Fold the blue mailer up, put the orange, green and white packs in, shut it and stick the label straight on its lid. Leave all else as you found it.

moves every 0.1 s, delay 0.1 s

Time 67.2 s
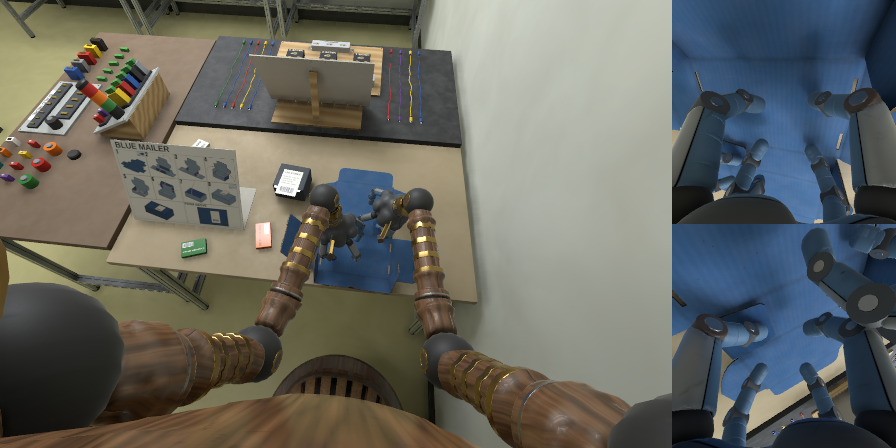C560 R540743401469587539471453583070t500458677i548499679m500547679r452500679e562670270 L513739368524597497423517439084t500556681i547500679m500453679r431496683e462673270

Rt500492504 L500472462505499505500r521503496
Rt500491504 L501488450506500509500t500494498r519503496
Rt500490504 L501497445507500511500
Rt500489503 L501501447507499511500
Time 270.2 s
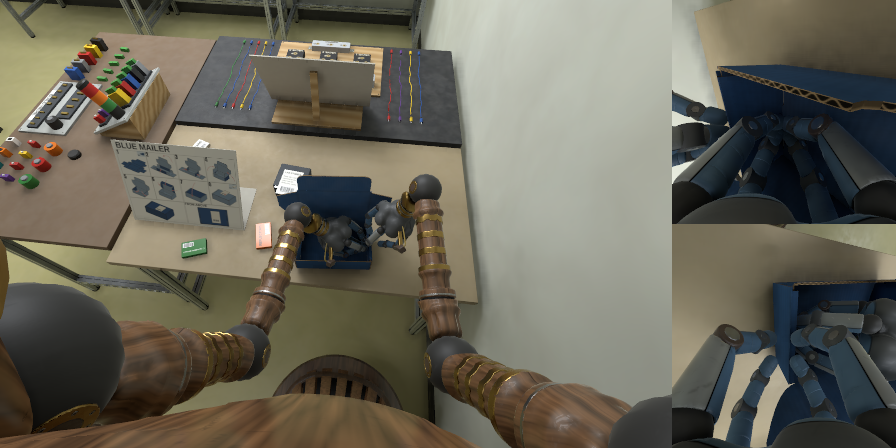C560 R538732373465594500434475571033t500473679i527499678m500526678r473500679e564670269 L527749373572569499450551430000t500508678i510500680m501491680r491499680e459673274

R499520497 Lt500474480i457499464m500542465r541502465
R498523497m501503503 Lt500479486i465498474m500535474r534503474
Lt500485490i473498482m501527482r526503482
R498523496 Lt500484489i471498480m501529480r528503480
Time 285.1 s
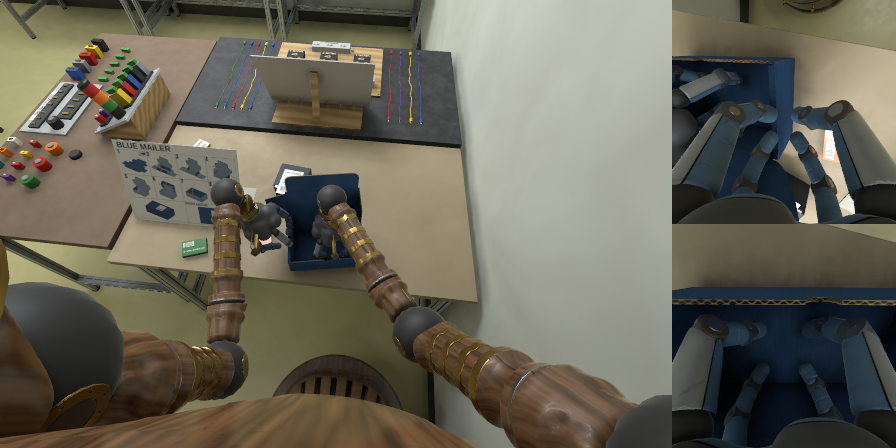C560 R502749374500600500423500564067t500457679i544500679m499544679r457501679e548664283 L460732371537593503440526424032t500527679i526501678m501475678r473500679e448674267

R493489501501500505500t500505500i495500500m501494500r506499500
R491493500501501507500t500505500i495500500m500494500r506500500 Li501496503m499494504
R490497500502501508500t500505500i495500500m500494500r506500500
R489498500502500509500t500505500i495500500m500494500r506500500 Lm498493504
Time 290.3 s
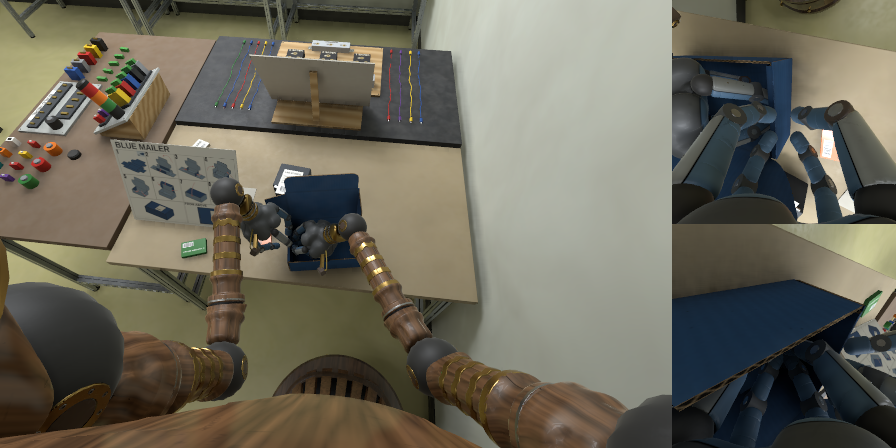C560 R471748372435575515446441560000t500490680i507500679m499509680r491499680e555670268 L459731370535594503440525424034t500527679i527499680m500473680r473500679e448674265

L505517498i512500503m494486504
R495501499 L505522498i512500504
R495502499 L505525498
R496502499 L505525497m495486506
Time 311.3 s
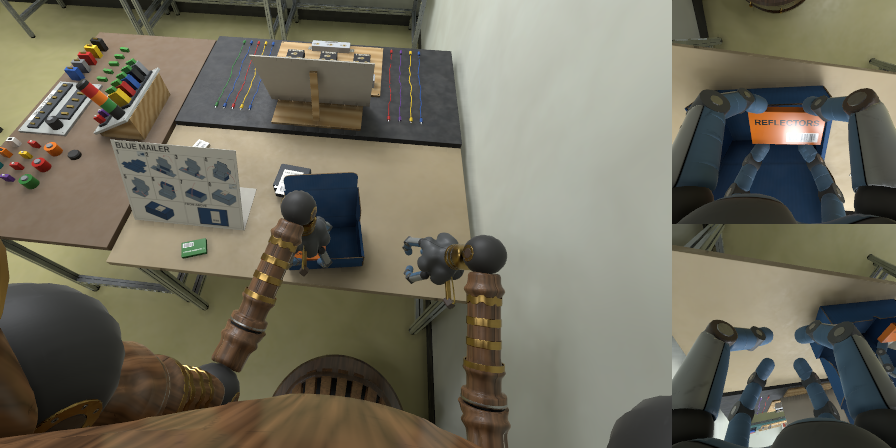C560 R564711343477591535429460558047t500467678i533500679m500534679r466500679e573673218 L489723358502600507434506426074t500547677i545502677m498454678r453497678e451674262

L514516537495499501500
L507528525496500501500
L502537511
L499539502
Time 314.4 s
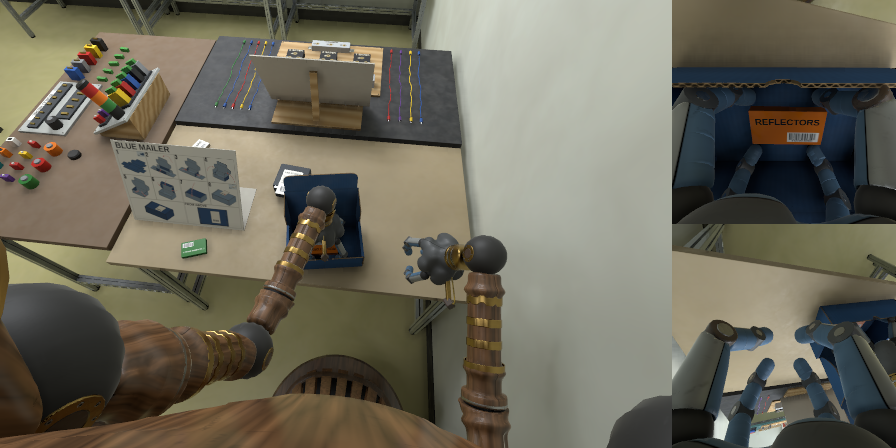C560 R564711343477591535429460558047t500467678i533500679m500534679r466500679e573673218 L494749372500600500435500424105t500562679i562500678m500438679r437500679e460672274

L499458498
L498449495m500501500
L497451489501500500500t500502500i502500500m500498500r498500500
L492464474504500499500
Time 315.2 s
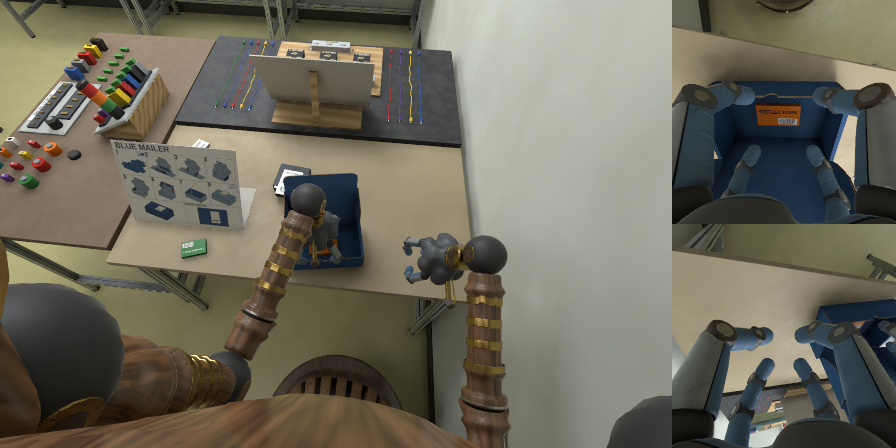C560 R564711343476591535429459558047t500467678i533500679m500534679r466500679e573673218 L484722354503599510435509424109t500564679i564500678m500436679r436500679e444675253

L450498487502498500500
L449499491501498501500
L448499493500497501500
L449499497500498501500
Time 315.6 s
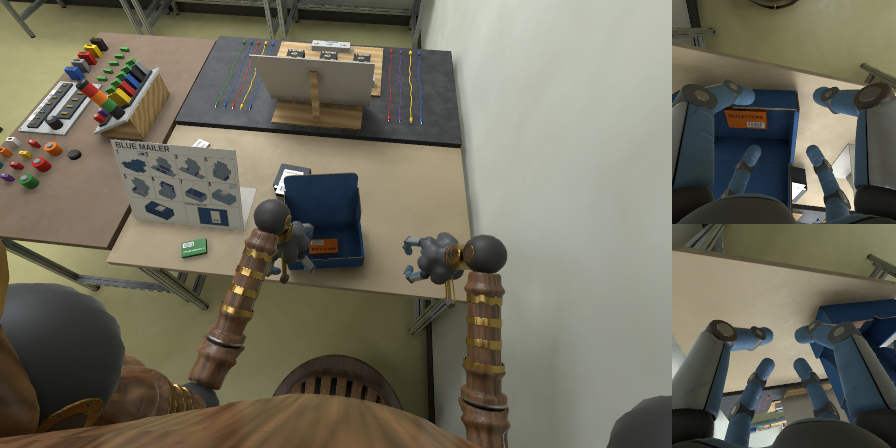C560 R565711343476591535429460558047t500467678i533500679m500534679r466500679e573673218 L465721350502599512437511423109t500564679i564500678m500436679r436500679e435673243

L448499502500498501500
L449500508499497501500
L450501512498497501500
L451501514497497501500
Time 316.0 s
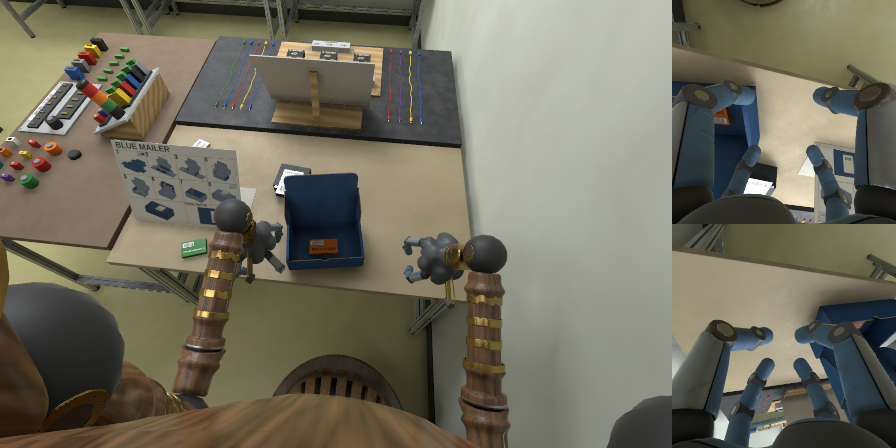C560 R565711343477591535429460558047t500467678i533500679m500534679r466500679e573673219 L440721353501599511441509420109t500564679i564500678m500436679r436500679e436673244

L451501515497497501500
L451500515498497501500
L451500514498497501500
L451500514498497501500
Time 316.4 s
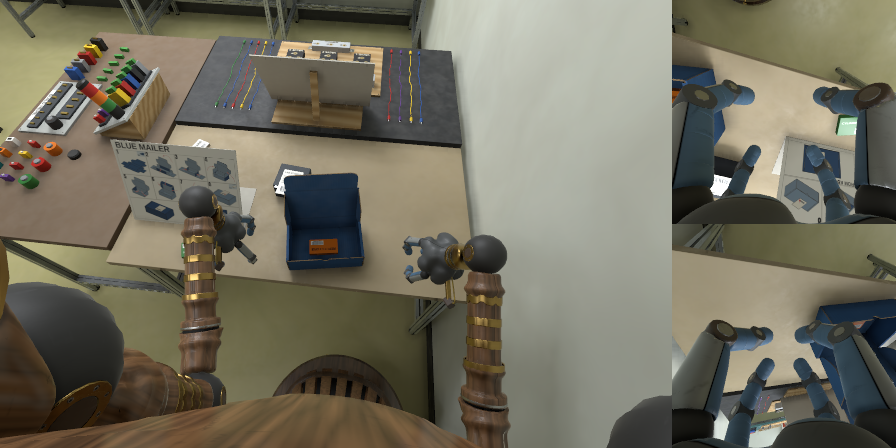C560 R565711343477591535429460558047t500467678i533500679m500534679r466500679e573673218 L421722358501600507444506418109t500564679i564500678m500436679r436500679e442674255

L451500514498497502500
L451501514497497502500
L452500515497497502500
L452500515498497502500
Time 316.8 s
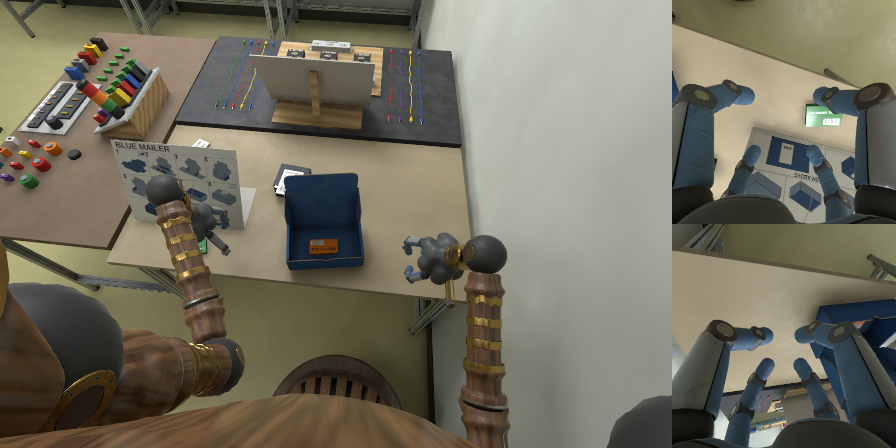C560 R565711343477591535429460558047t500467678i533500679m500534679r466500679e573673218 L399723364501600503447503415109t500564679i564500678m500436679r436500679e448673276

L453503514498497502500e505487550
L461516511e501489539
L474528508499499502500
L487521503
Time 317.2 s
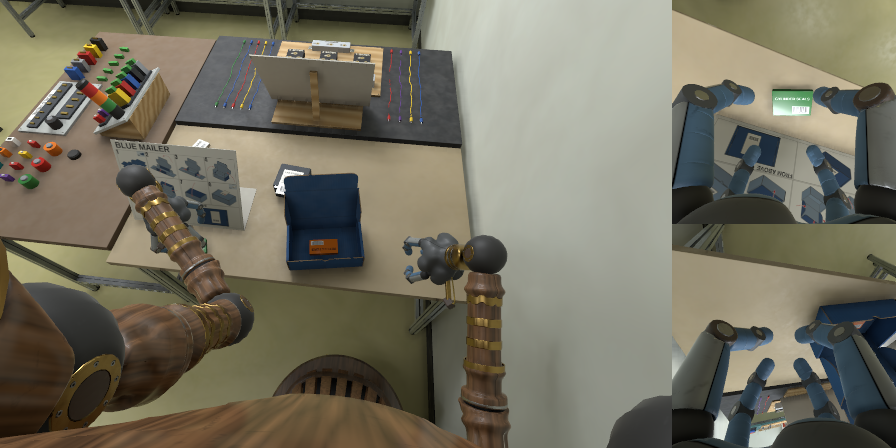C560 R565711343477591535429460558047t500467678i533500679m500534679r466500679e573673218 L379730369501600499450500414109t500564679i564500678m500436679r436500679e448668292

L497506501
hold
L501498499
hold
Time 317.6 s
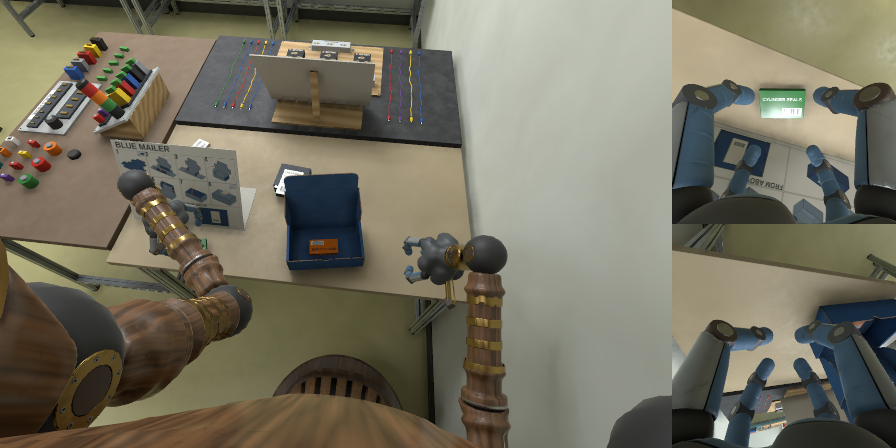C560 R565711343477591535429460558047t500467678i533500679m500534679r466500679e573673218 L378732370500600500450500413109t500564679i564500678m500436679r436500679e448668293

hold
L501517498
L502533497
L502534497
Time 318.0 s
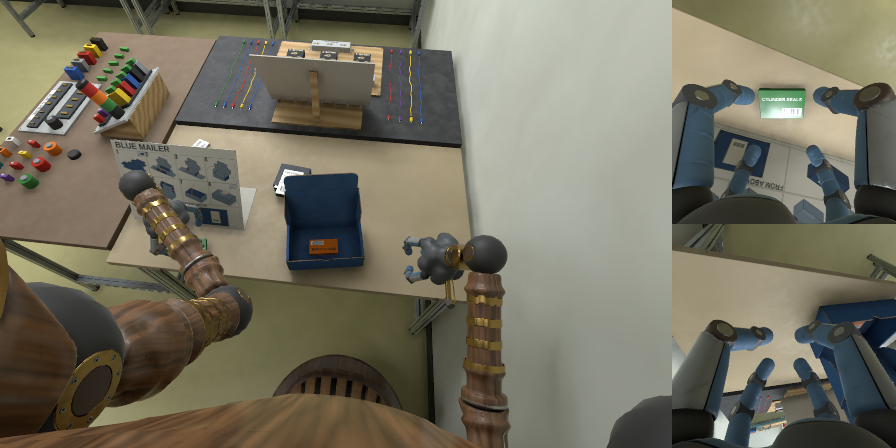C560 R565711343477591535429460558047t500467678i533500679m500534679r466500679e573673218 L378737369500600499450499413109t500564679i564500678m500436679r436500679e447668291

L501525499
L501520499
L501516499
L501508499
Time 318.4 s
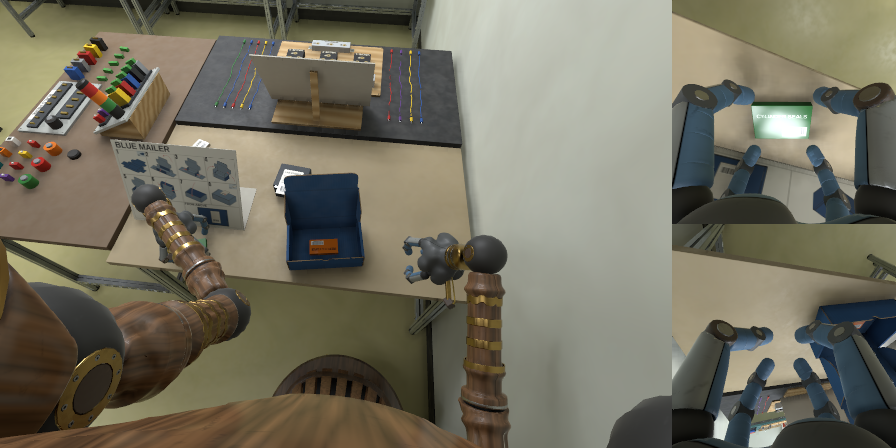C560 R565711343477591535429460558047t500467678i533500679m500534679r466500679e573673218 L378749369500600499450499413109t500564679i564500678m500436679r436500679e447668291

hold
hold
Lt500497500i498500500m500503500r502500500
Lt500492500i492500500m500508500r508500500
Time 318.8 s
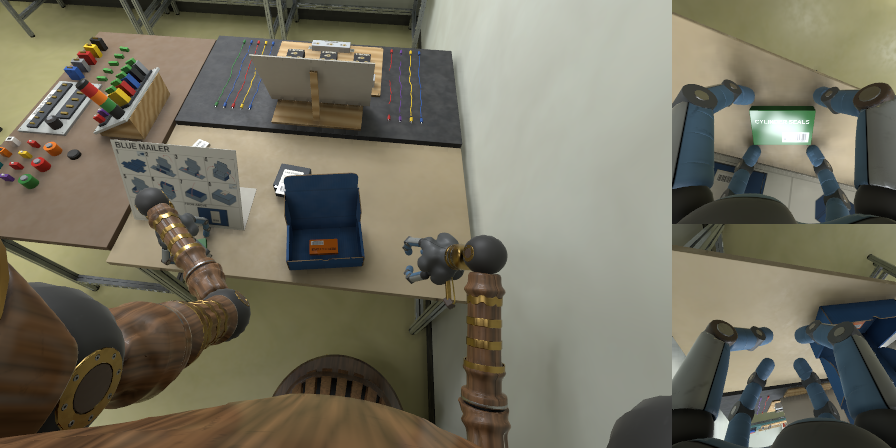C560 R565711343477591535429460558047t500467678i533500679m500534679r466500679e573673218 L378750369500600500450500413107t500563679i563500678m500437679r437500679e447669291

Lt500488500i488500500m500512500r512500500
Lt500488500i488500500m500512500r512500500
Lt500488500i489500500m500512500r512500500
Lt500499500i499500500m500506500r501501500
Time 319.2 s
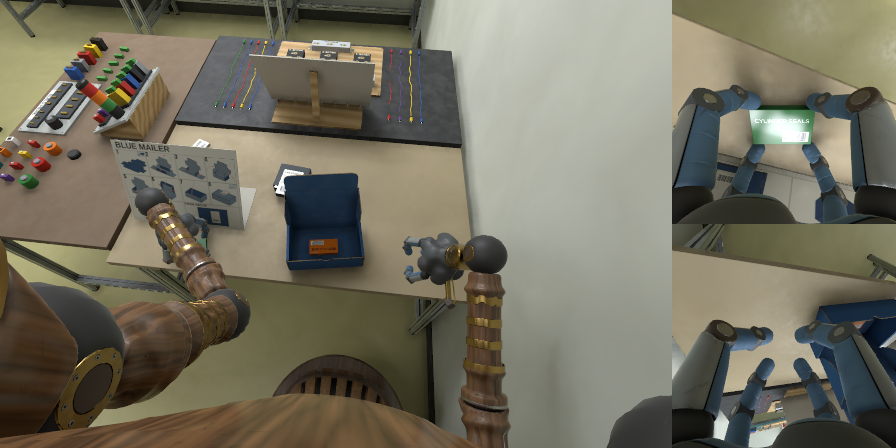C560 R565711343477591535429460558047t500467678i533500679m500534679r466500679e573673218 L378750369500600500450500413083t500551680i552501679m500448679r448498679e447669291

Lt500497498i495499498m500505498r506502498
Lt500492497i488499496m501512496r513502496
Lt500487496i483498495m501516495r518502495
Lm502515496r517502495
Li487496496m504513496r516505495
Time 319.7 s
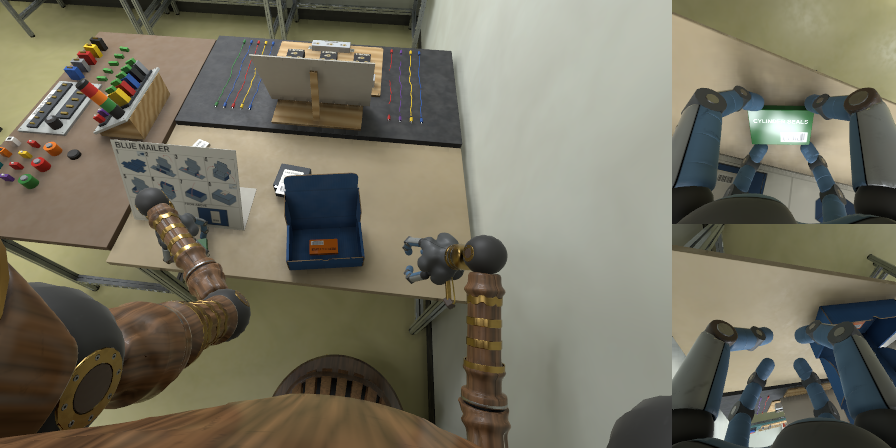C560 R565711343477591535429460558047t500467678i533500679m500534679r466500679e573673218 L378750369500600500450500413077t500548678i548504677m497452678r450496678e447669291

Lt500491497i489494497r516508495
Li489492497m506511496
L500496499r515510495
L500477499
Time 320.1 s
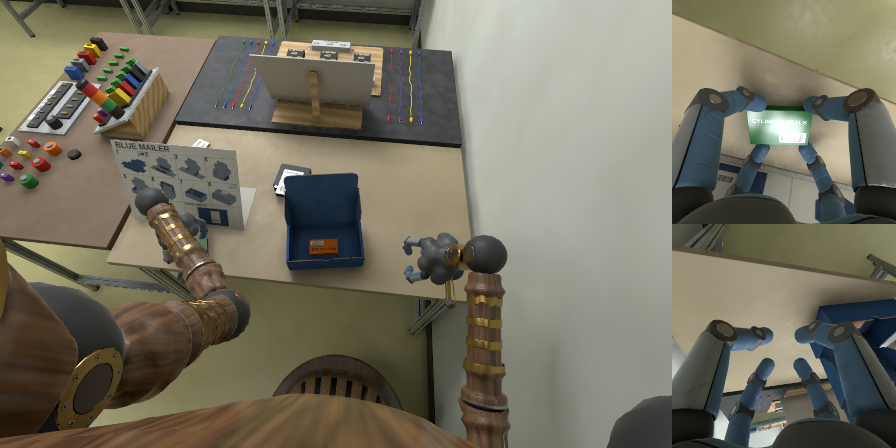C560 R565711343477591535429460558047t500467678i533500679m500534679r466500679e573673218 L378749369500600500450500413076t500548678i547503677m497453677r450496678e447669291

L501457499i489492497m507510497r515511495
L502448499
L505450497i490491497m508510497r515512495e505498505
L519459493500501500500
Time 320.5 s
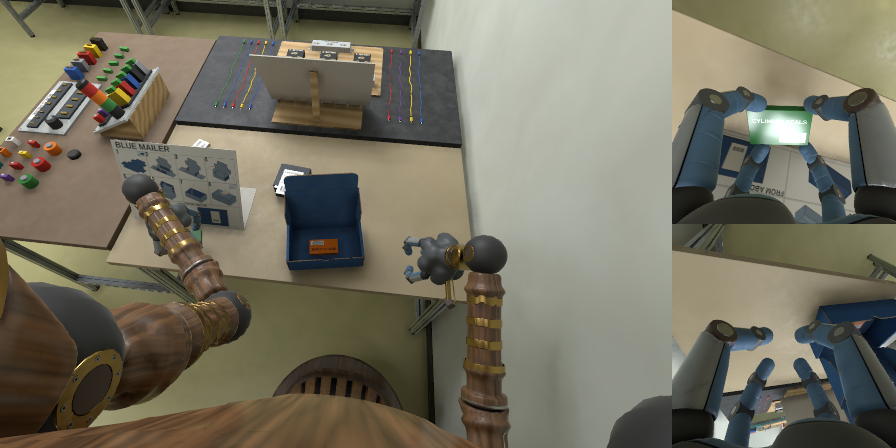C560 R565711343477591535429460558047t500467678i533500679m500534679r466500679e573673218 L380727369499600501450500413076t500548678i547503677m497452677r450497678e448669290

L534470489501501499500i489489497r515513495
L543484486502502499500
L548494484502503499500m510511497
L550499483502503499500
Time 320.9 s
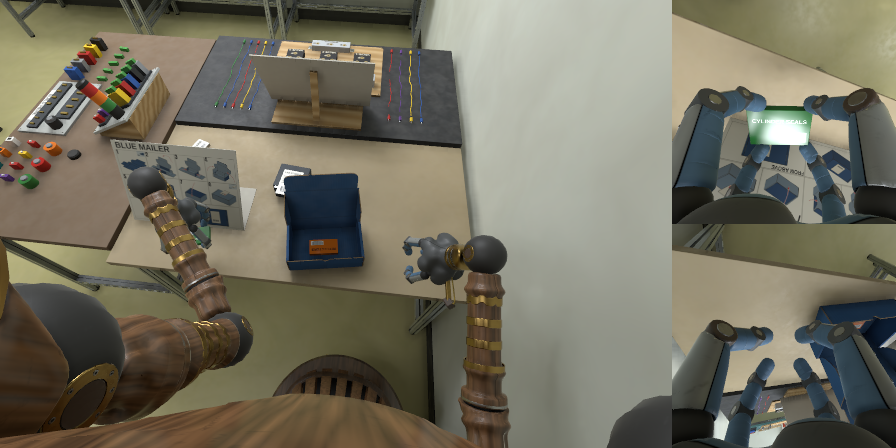C560 R565711343477591535429460558047t500467678i533500679m500534679r466500679e573673218 L396721364499600503448502415077t500548678i548503678m497452677r450497678e448673273

L550499483502503499500i489488496
L550499484502503499500
L550500484502503498500i488487496m511511497
L550500484502503498500
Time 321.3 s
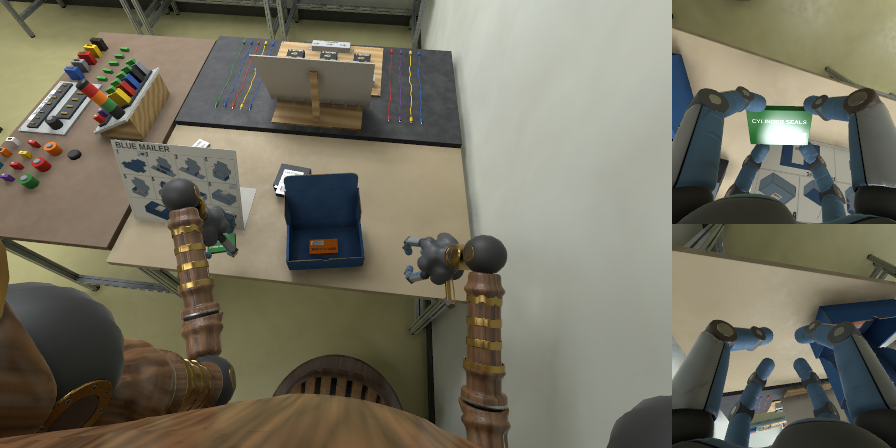C560 R565711343477591535429460558047t500467678i533500679m500534679r466500679e573673218 L421721358499600507444505417077t500548678i548503677m497452678r450497678e441674254

L550499483502503498500
L551499483502503498500m512511496
L551500484502503499500
L550500486502503499500
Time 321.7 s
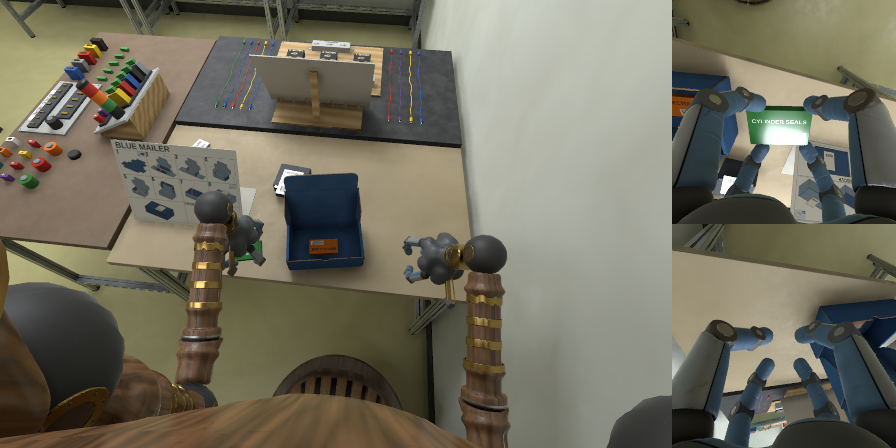C560 R565711343477591535429460558047t500467678i533500679m500534679r466500679e573673218 L440721353499599511441508420077t500548678i548503677m497452677r450497678e435673243

L551499487502503498500e491498492
L551499491501503498500
L551500497
L551500503499502498500
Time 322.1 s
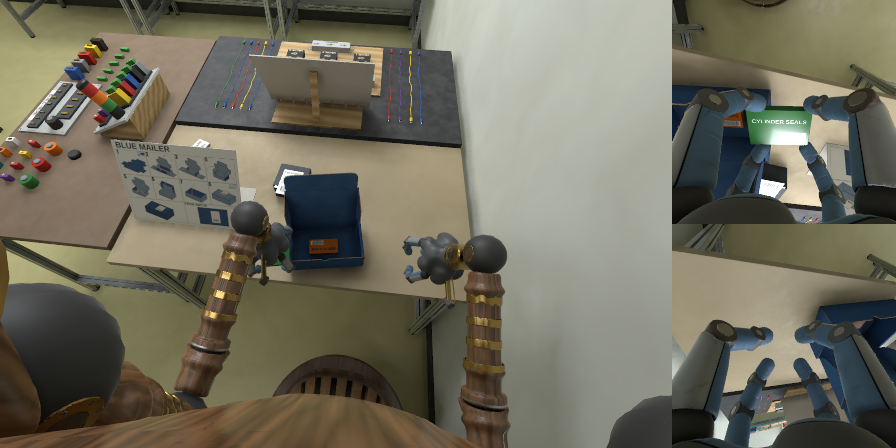C560 R565711343477591535429460558047t500467678i533500679m500534679r466500679e573673219 L465721350501599512438510422077t500548678i548503677m497452677r450497678e434673243

L552500506498503498500
L551500509498503499500
L548501513498502499500
L539502525496501500500
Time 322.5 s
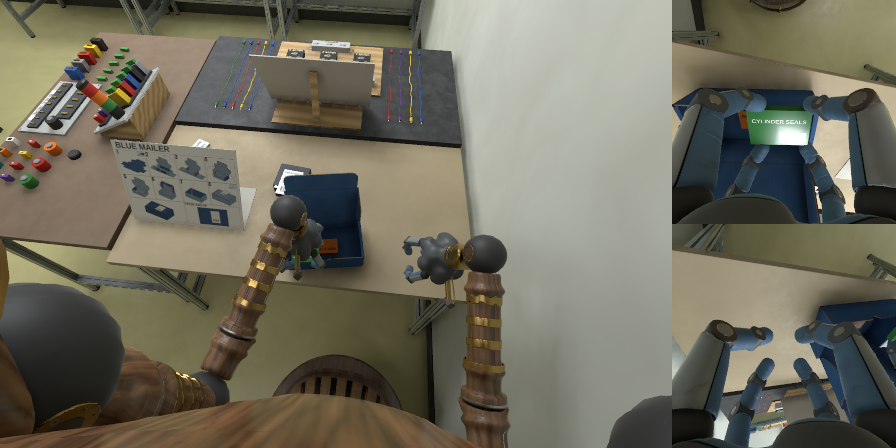C560 R564711343477591535429460558047t500467678i533500679m500534679r466500679e573673218 L484722354502600509436509424077t500548678i548503677m497452677r450497678e443675254

L529503536494501501500
L520510540494501502500
L513519536495500502500
L506529521
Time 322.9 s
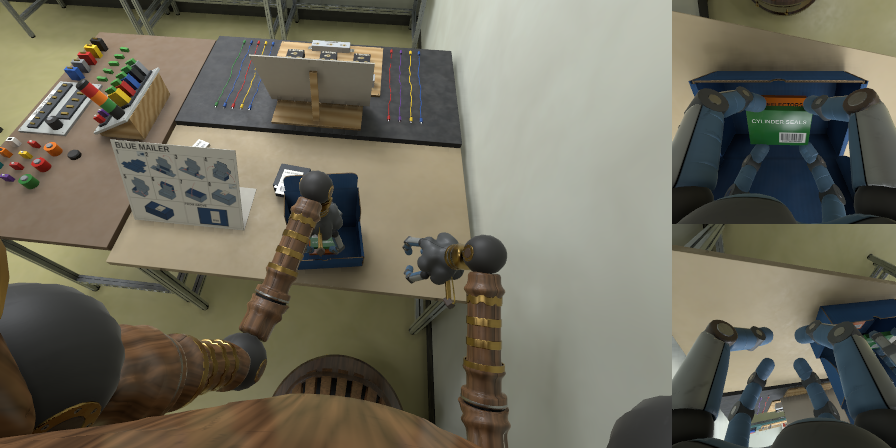C560 R564711343477591535429460558047t500467678i533500679m500534679r466500679e573673218 L494729371500600499435499424077t500548678i548503677m497452677r450497678e459673273

L501535506500500500500
L497533498
L497527498
L498521498
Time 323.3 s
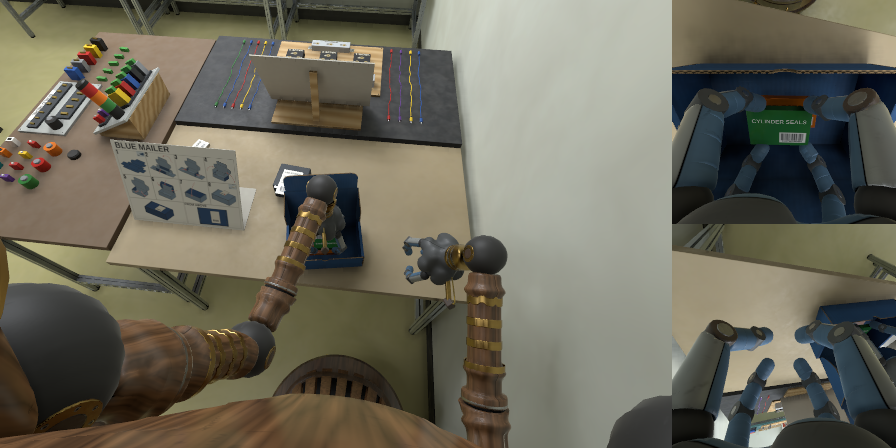C560 R564711343477591535429460558047t500467678i533500679m500534679r466500679e573673218 L495741372499600499435499424077t500548678i548503677m497452677r450497678e461672275

L499515499
L499508499
hold
hold
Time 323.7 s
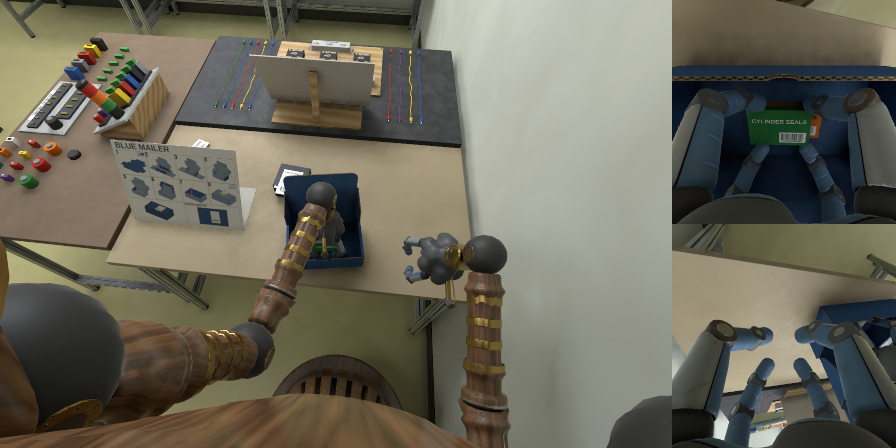C560 R564711343476591535429460558047t500467678i533500679m500534679r466500679e573673218 L494746372500600500435499424077t500548678i548503677m497452677r450497678e460672274

hold
hold
Lt499496498i494496498m504506498r508504498
Lt500499500i499500500m500501500r501500500
Lt500501500i501500500m500499500r499500500
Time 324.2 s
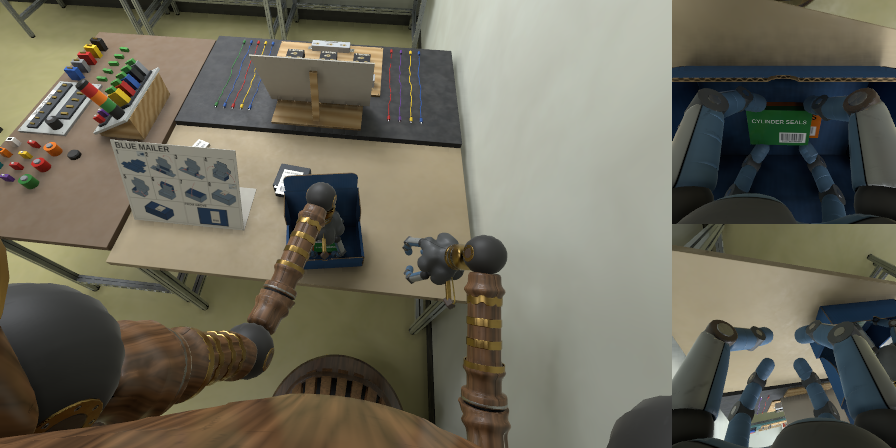C560 R564711343477591535429460558047t500467678i533500679m500534679r466500679e573673218 L494746372500600500435500424078t500549678i548504677m496452677r450496678e460672274

Lt500502500i502499500m501498500r498501500
Lt500502500i503498500m501498500r498502500
Lt500503500i503498500m501497500r498502500
Lt500510500i511498500m502490500r491503500
Lt500513500i513497501m503488501r488504500
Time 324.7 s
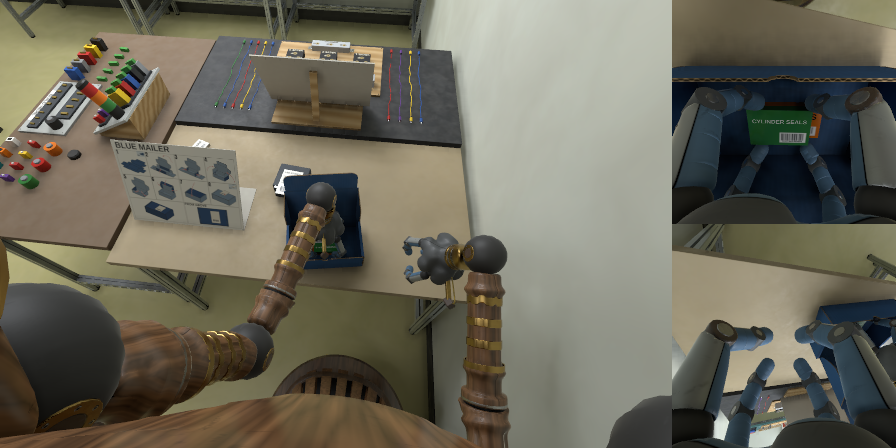C560 R564711343477591535429460558047t500467678i533500679m500534679r466500679e573673218 L494746372500600500435499424084t500552678i551503678m496448678r447496678e460672274

Lt500509500i509498501m503491501r491503500
Lt500503501r497502501
hold
hold
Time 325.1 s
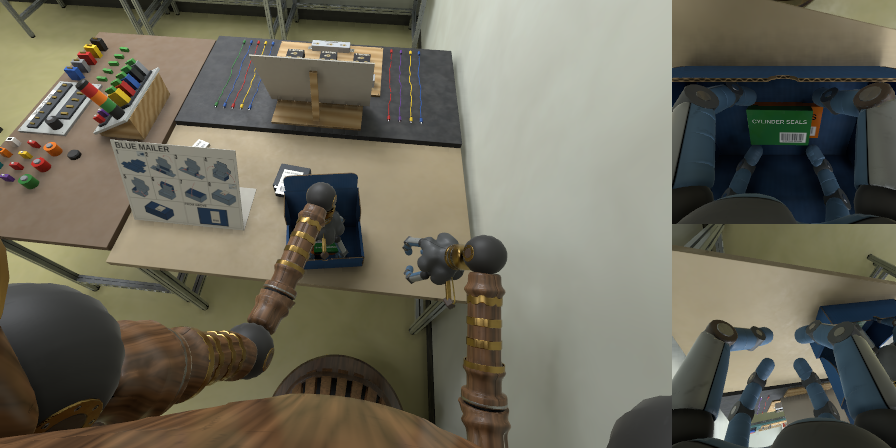C560 R564711343477591535429460558047t500467678i533500679m500534679r466500679e573673218 L494746372500600500435499424104t500562679i562501679m500438678r438500679e460672274

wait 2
L500476499
L500454497
L497449489501500500500
L494457482502500499500
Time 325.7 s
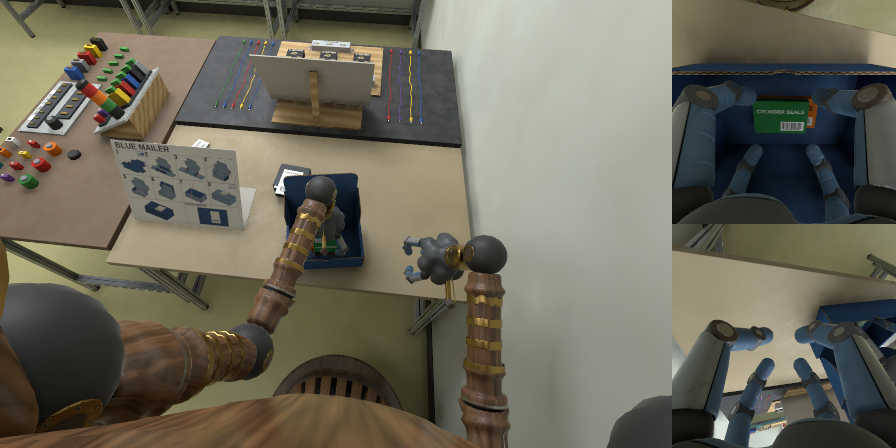C560 R564711343476591535429460558047t500467678i533500679m500534679r466500679e573673218 L494730370500600501435500424104t500562679i562500679m500438679r438500679e459673272

L495475487
L498491495
L499499499e507499500
Le507499499
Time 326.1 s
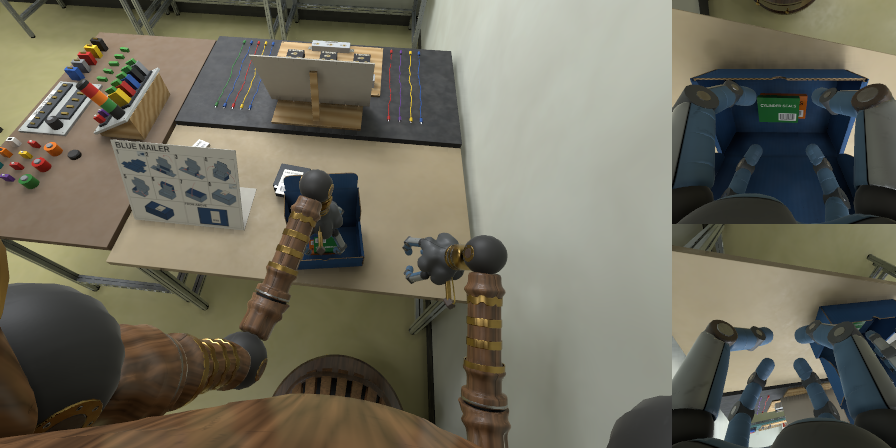C560 R565711343477591535429460558047t500467678i533500679m500534679r466500679e573673218 L493724368501600502435502424104t500562679i562500679m500438679r438500679e458673270

hold
hold
Le506500499
hold
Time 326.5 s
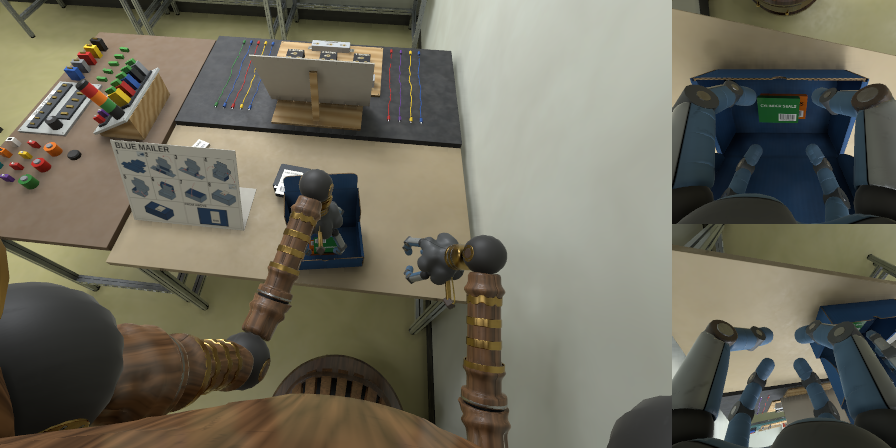C560 R564711343476591535429460558047t500467678i533500679m500534679r466500679e573673218 L493724367501600502435502424104t500562679i562500679m500438679r438500679e459673269

hold
Le507499499
hold
Le507499499
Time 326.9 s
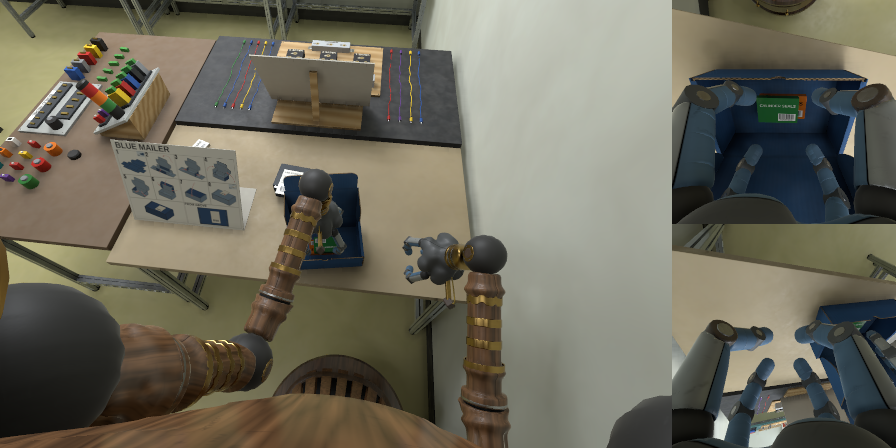C560 R564711343477591535429460558047t500467678i533500679m500534679r466500679e573673218 L493724367501600502435502424104t500562679i562500679m500438679r438500679e461673269

hold
Le508499498
hold
Le510499498
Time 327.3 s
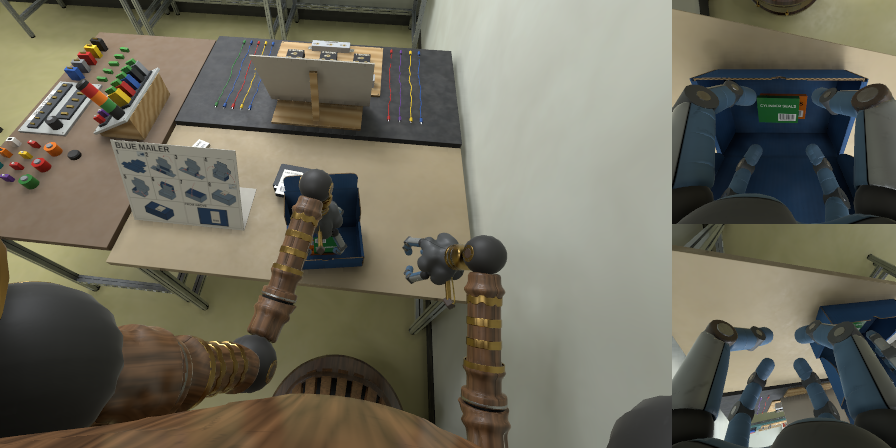C560 R564711343477591535429460558047t500467678i533500679m500534679r466500679e573673218 L493724367501600502435502424104t500562679i562500679m500438679r438500679e463673268

Le512499498
Le512499498
Le512498498
Le514498497
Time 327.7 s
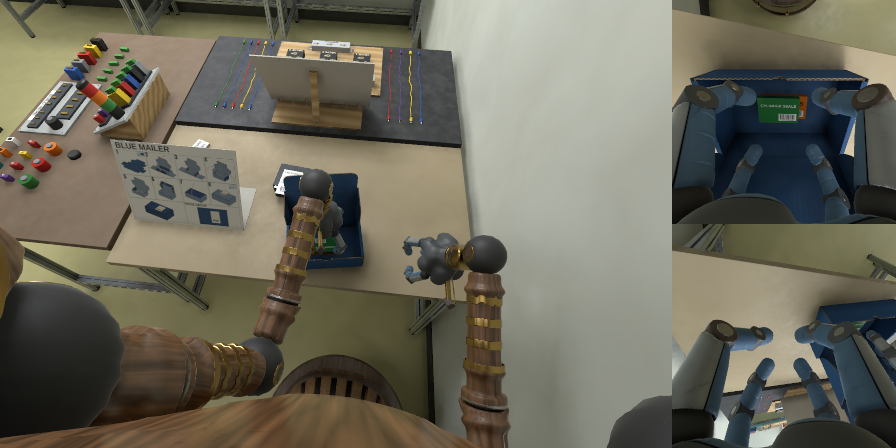C560 R564711343477591535429460558047t500467678i533500679m500534679r466500679e573673218 L493724367501600502435502424104t500562679i562500679m500438679r438500679e467672267

Le516497497
Le518497497
Le519496496
Le521495496
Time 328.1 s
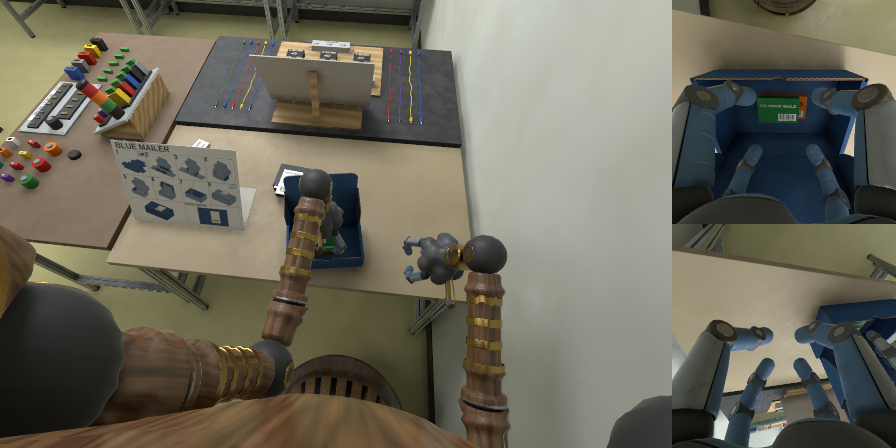C560 R564711343477591535429460558047t500467678i533500679m500534679r466500679e573673218 L493724367501600502435502424104t500562679i562500679m500438679r438500679e474671265

Le522494497
Le523494497
L500499499e525493497
Le526492497
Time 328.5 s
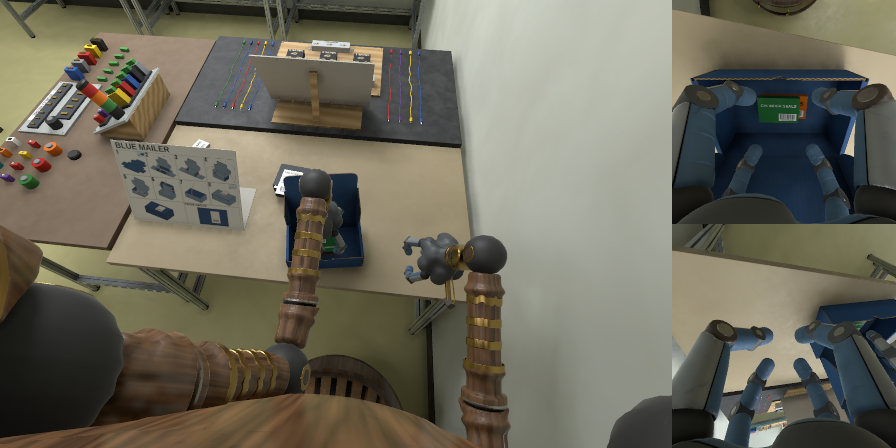C560 R564711343477591535429460558047t500467678i533500679m500534679r466500679e573673218 L493724367501600502435502424104t500562679i562500679m500438679r438500679e483669263

Le526491498
Le526490498
Le526489499
Le526488500
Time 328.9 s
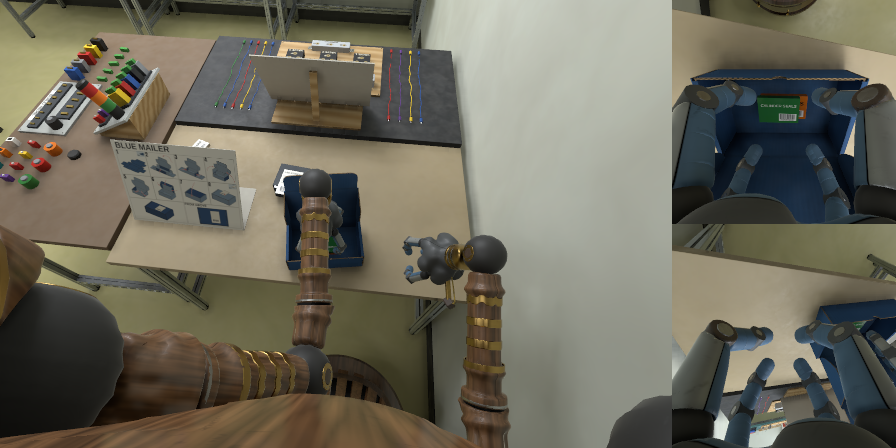C560 R564711343477591535429460558047t500467678i533500679m500534679r466500679e573673218 L493724367501600502435502424104t500562679i562500679m500438679r438500679e494665262

Le526487500
Le526486501
Le526485502
Le525485503
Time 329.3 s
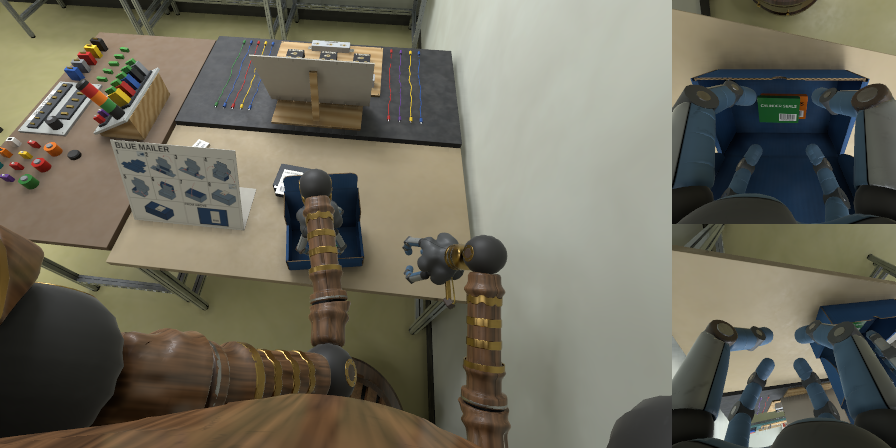C560 R564711343476591535429460558047t500467678i533500679m500534679r466500679e573673218 L493724367501600502435502424104t500562679i562500679m500438679r438500679e506659263

Le525484504
Le524483504
Le524482505
Le523481506
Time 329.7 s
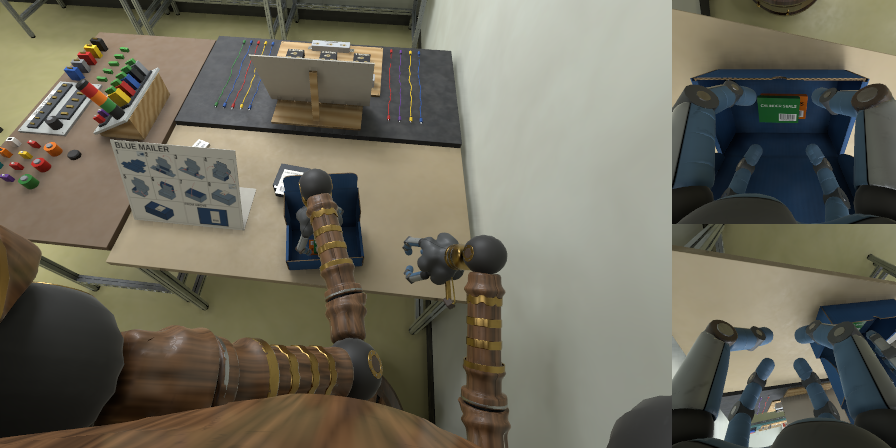C560 R564711343476591535429460558047t500467678i533500679m500534679r466500679e573673218 L493724367501600502435502424104t500562679i562500679m500438679r438500679e516651265

Le522481507
Le522480508
Le521479509
Le520478510
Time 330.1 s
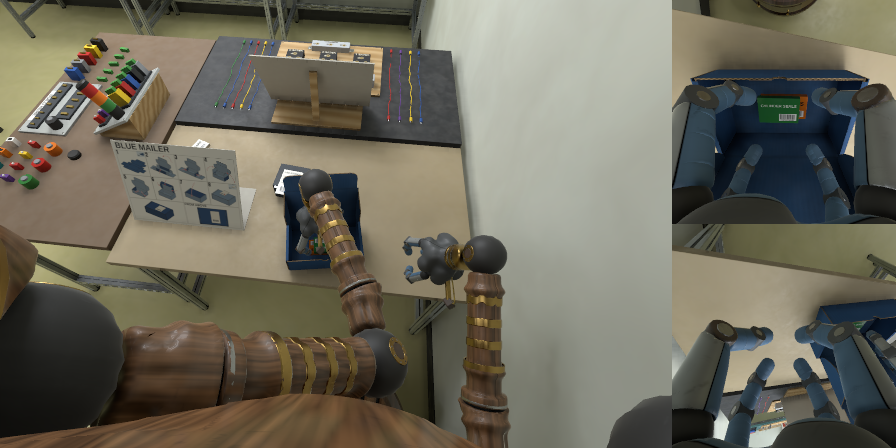C560 R564711343476591535429460558047t500467678i533500679m500534679r466500679e572673218 L493724367501600502435502424104t500562679i562500679m500438679r438500679e526642268

Le519478510
L498499497t500502500i502500501m500498501r498500500e518479508
L492493481503500499500e515487487
L483485462506499498500i502500500m500498500e510495463
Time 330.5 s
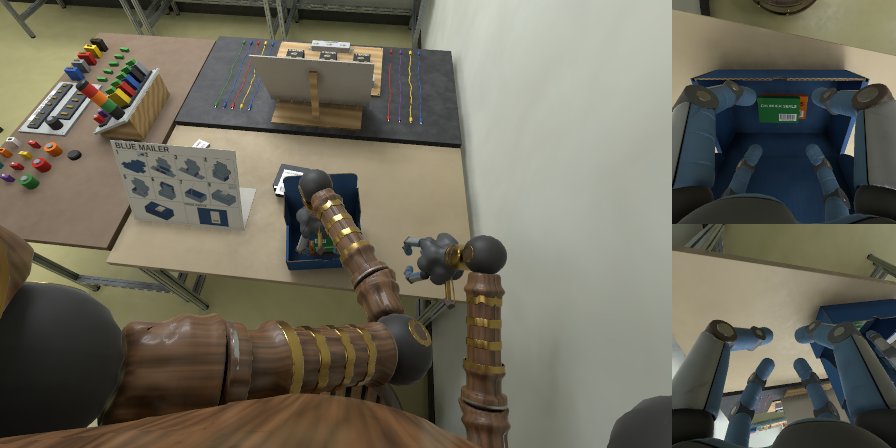C560 R564711343476591535429460558047t500467678i533500679m500534679r466500679e572673217 L492723364502600503435504424107t500563679i563500679m500437679r437500679e533634268

L472479460507497499500e505498463
L463476469506495499500
L457475482504492499500
L454474491503491499500
